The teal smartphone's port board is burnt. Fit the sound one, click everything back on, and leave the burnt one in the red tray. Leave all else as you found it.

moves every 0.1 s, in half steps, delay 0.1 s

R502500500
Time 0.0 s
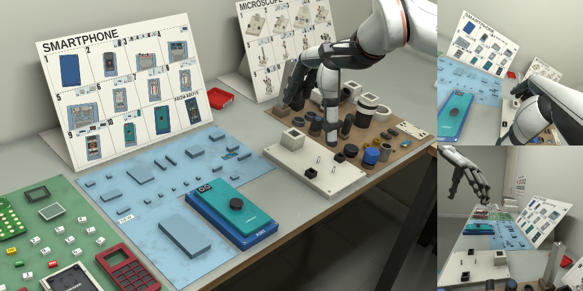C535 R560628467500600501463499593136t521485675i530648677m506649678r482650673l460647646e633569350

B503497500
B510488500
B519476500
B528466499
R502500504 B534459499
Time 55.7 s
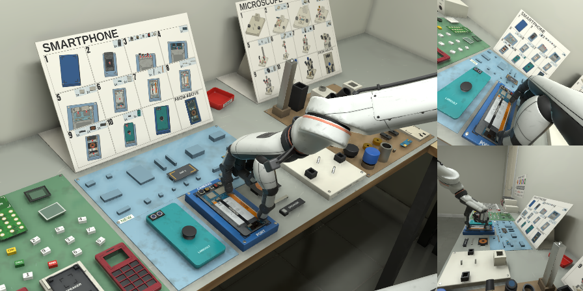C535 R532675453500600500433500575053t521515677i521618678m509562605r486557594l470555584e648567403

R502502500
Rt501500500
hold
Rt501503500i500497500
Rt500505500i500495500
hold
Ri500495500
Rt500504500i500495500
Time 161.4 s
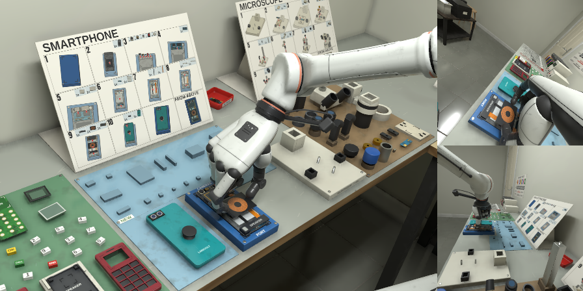C535 R528676450500600500426500433034t522528662i522604663m509563591r486560582l469558574e625571419

R502506500
R502504500
R502502500
R502504500
R502506498
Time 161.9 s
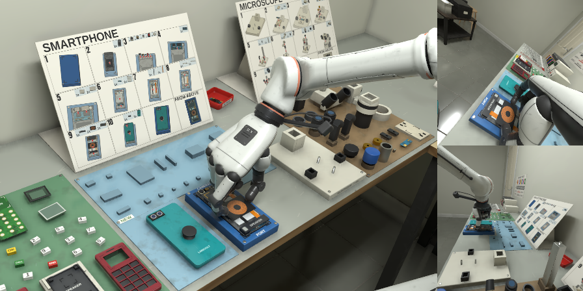C535 R528678450500600500426500433034t522528662i522605663m509563591r486560582l469558574e624571419

R502508498
R502510500
R504512500
R504514500
R504514500
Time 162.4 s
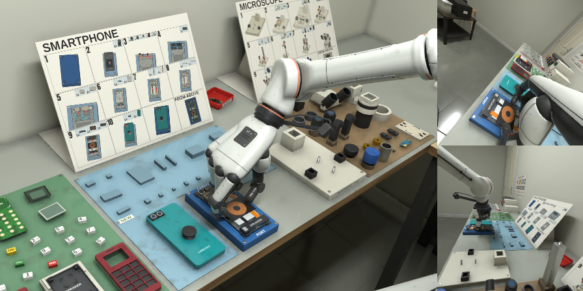C535 R528679450500600500426500433034t522528661i522605663m509563591r486560582l469558574e624571420

R502512500
R502506500
R504500500
R504496500
R502492500
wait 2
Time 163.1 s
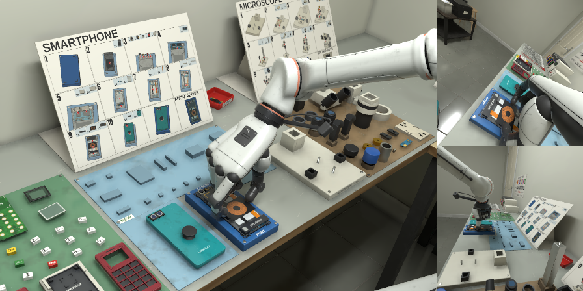C535 R528679450500600500426500433034t521529662i522605663m509563591r486560582l469558574e624571419

Rt501503499i500496499
Rt500501500i500499500
R502496500t500499501i500501501
Rt499499503i500502503
Rt500498503i500502503
Rt500498503m500499506r500497504l501498503
Rm500499510r500496505l501497505
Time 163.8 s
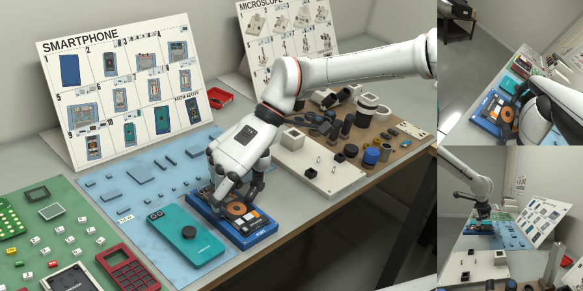C535 R528678450500600500426500433036t521527665i522607666m509563592r486560582l469558574e624571419

R502498500r500496505l501497504
R502494500m500500505r500500503l501499503
R502486500r500500502l500500502
R500480498t500502495i500497495m500500504r500501506l500500506
R491480489t502508489i502492490l500500505
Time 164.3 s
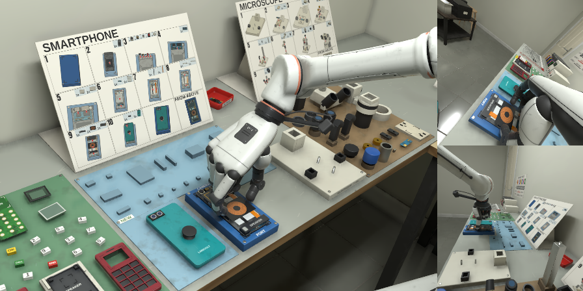C535 R528676450500600500426500433037t521526666i522606666m509562602r486556589l470555580e624571419

R478484478t501507495i500499500
R460490466500502500500t500503500i500498500m500500498r500501499l500501499
R445494457t501501497i501498496m500500501r500500501l501500500
R438500450500502502500i501498493m500500501
R436504448500502504500t501501496i500499496
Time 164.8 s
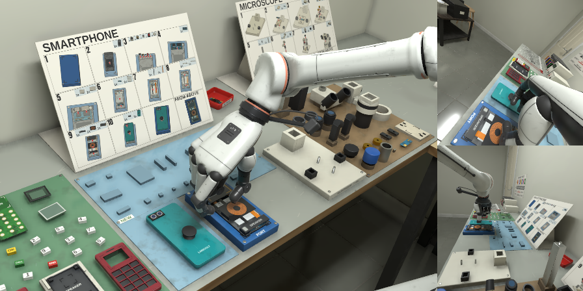C535 R517674442501600500425501434026t523534657i524599658m509562605r486557593l470555584e622572418

R443508452498502504500t500501499i500497500
R451510459498502504500
R467512471t500502500
R480512482t500503499i500499499
R491506491t501505499i501497498m500500497r500501497l500501498
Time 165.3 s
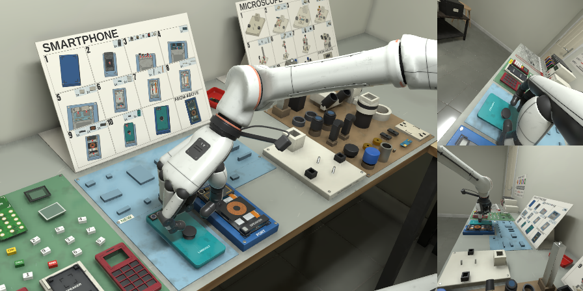C535 R504677432500600500424500435022t523535655i524597657m509562606r486557594l470555585e614574418

Rt501500500i500499500m500500499r499500500l500501500
R502498500t500501500i500497500m500500498r500500498l500500499
Rt500499501i500501501m500500502r500500502l500500501
R502500500i500501500r500500501
R502508500l500500501
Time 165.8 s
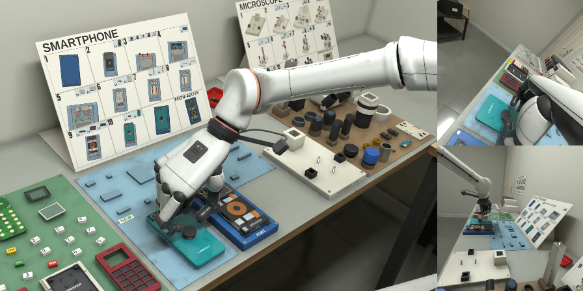C535 R503677431499600500424499435019t524538655i524595656m509562604r486557593l470556584e613574418

R502516500
R502516502
R502512502
R502508500
R502506500
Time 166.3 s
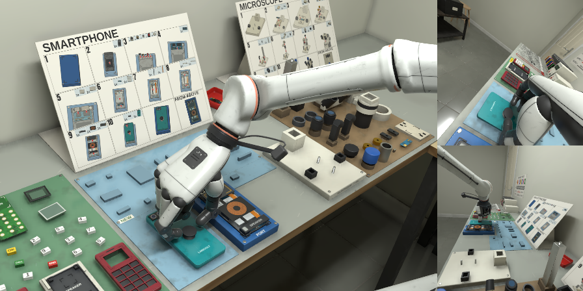C535 R503681431499600500424499435020t524537655i524596656m509562606r486557594l470556585e612575418

hold
hold
Rt500503500i500497500
Rt501509499i501492500
Rt500512499i501488500
Ri501489500
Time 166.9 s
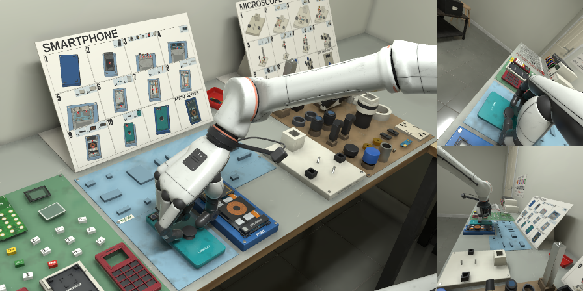C535 R503682431499600500424499435015t524541655i524593657m509562605r486557594l470556585e612575418

Rt500496500i500500499
Rt500497498i500498497m500500499r500500499l501500499
Rt501498498i501498497m500500496r500501496l501500497
R502496500t501503499i501495499m500499495r500500496l501500496
R502492500t500503500m500500495r500500496l500500496
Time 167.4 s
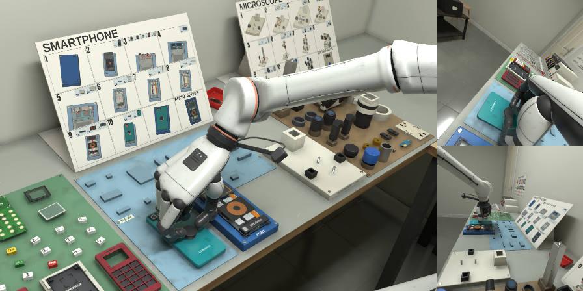C535 R503682431499600500424499435011t524542654i525587655m509562604r486557592l470556583e612575418

R502486500m500500496r500501496l500501497
R502484500t500504499i500496499m500501497
R502480500l500501498
R502476500m500500499
R511474507i501496498
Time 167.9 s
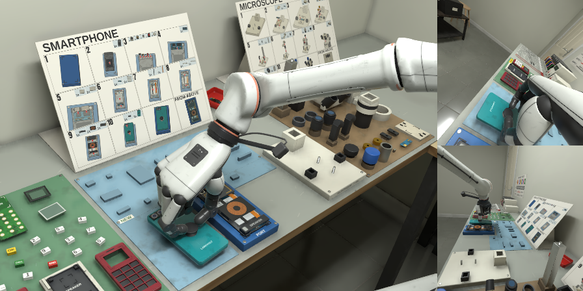C535 R503679431499600500424499435009t524543654i525585656m509562598r486558587l470557579e613575418

R522476518
R540478532
R553478543
R564480552
R568486555498502498500
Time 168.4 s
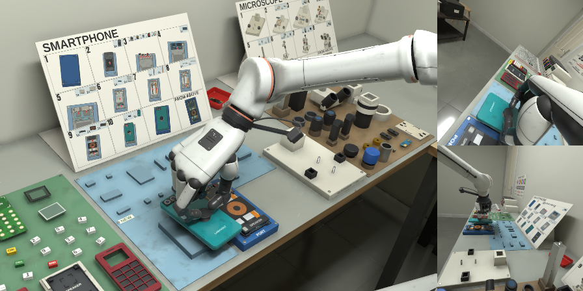C535 R511673438498600500424498435009t524543654i525585656m509562597r486558587l469557578e619572417

R564492552
R553496545
R538504532
R524508520
R513506507502500498500
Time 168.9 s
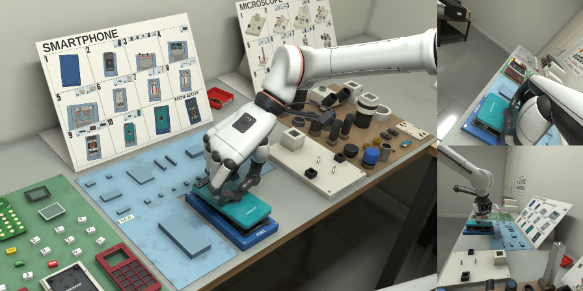C535 R526671450498600499423497436009t524543654i525585656m509562597r486558587l469557578e626570418

hold
R502498500
hold
hold
hold
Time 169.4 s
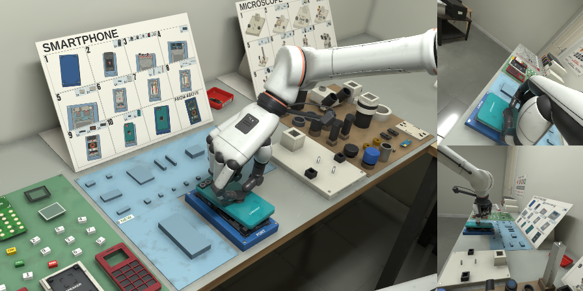C535 R527672451499600499423499436009t524543654i525585656m509562597r486558587l469557578e626570418

R502506500497506510500
R502512500494508519500
R504514500495506515500
R502512502
R502510500
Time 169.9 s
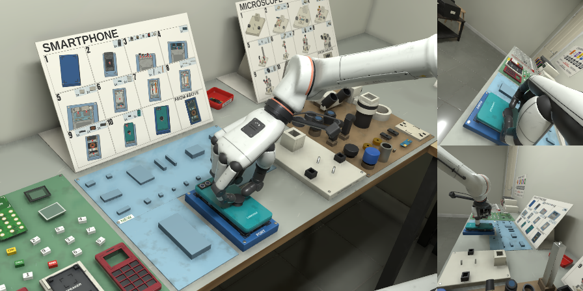C535 R527675451490599497421490439009t524543654i525585656m509562597r486558587l469557578e628570417

R502508500
R502506500
R502504500
R502504500
R502506498
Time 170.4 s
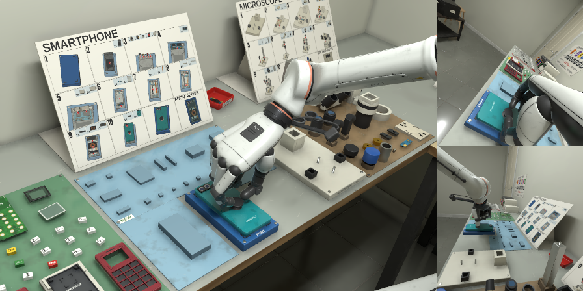C535 R527677451490599497421490439009t524543654i525585656m509562597r486558587l469557578e627570418

R502510498
R504514500
R504520500
R502522500
hold
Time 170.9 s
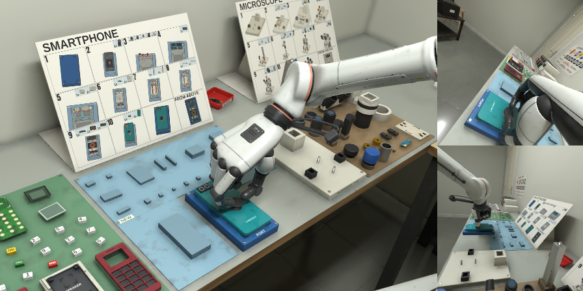C535 R526678451489599497421490439010t524543652i526586656m509562597r486558587l469557578e627570418

hold
R502510500
R502502500
R502496500
R502492500
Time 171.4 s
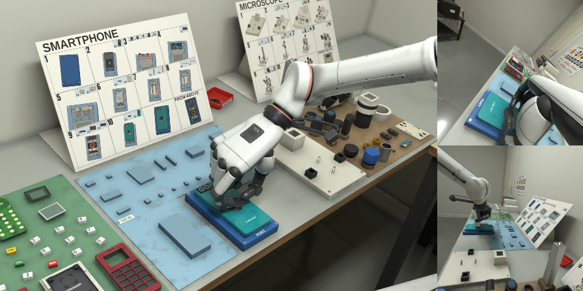C535 R527678451490599497421490439009t525543653i525586656m509562597r486558587l469557578e627570418

hold
R502494500
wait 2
R502498500
Ri500497499
Rt500501500i500499500
Rt500499500i500501500
Rt500498500i500502500
Rt500497500i500503500
Rt500497500i500503500
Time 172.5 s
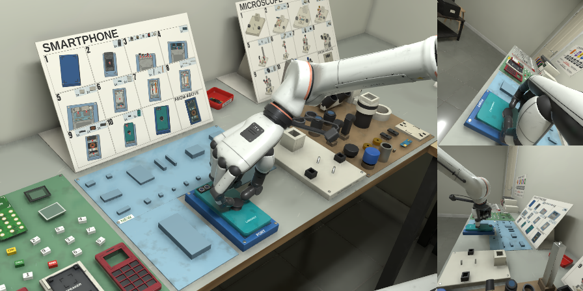C535 R526677451490599497421490439011t525542655i525587656m509562597r486558587l469557578e627570418

Rt500495500i499507500m500500503r500499502l500499502
Rt499494500i498510500m500500505r500500503
Rt499496500m500500506r500498504l500500502
Rm500500505r500500503l501500502
Rr500500503l501500502
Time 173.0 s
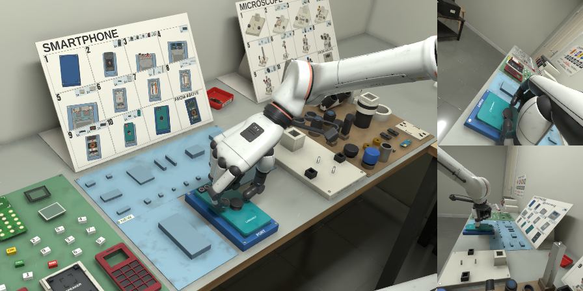C535 R526677451490599497421490439023t524535655i524598656m509562603r486557590l469556580e627570418

Rr500500503l501500502
Rl500500503
R502494500
R502486500l500499502
R502472500l501499501
R504462498t500498500i500502500m500500501
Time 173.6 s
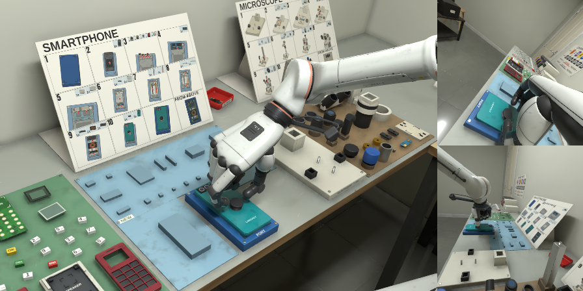C535 R526676451490599497421490439024t524535655i524598657m509562605r486557594l469556584e628570418

R506454495t496493508i498508508
R511446491t496492512i498509512
R522430480t497494510i498507510
R531418469t499497505
R538418460t501499502
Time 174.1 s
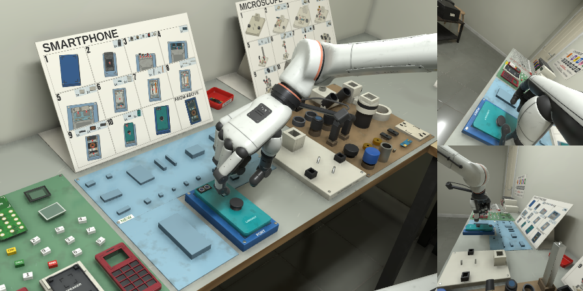C535 R529662449489599497421490439036t520527666i521608668m509562606r486557594l470555585e634568412

R542426457
R536442462t501499500
R529456471
R516478484
hold
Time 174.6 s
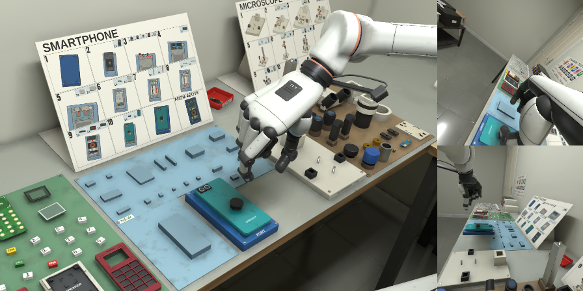C535 R538644439489599498421490439038t521525667i521608669m509562606r486557594l470555585e648567401

hold
hold
hold
hold
R502498500
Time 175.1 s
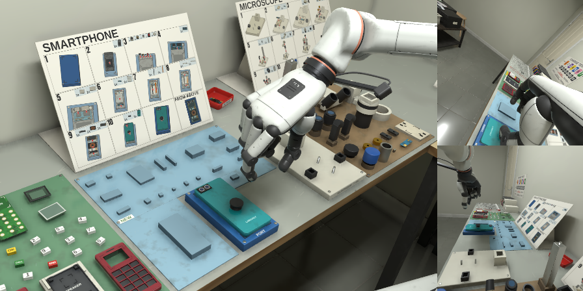C535 R538644438490599497421490439038t521525667i521608669m509562606r486557594l470555585e648567401

hold
hold
hold
hold
hold
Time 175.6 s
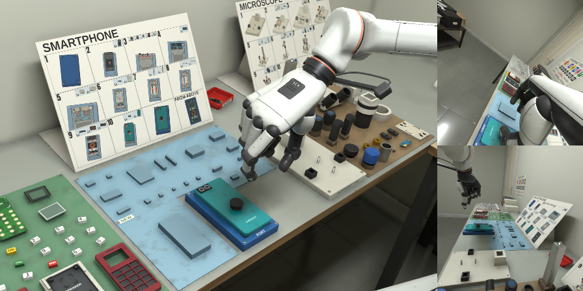C535 R538644438490599497421490439038t521525667i521608669m509562606r486557594l470555585e648567401

done
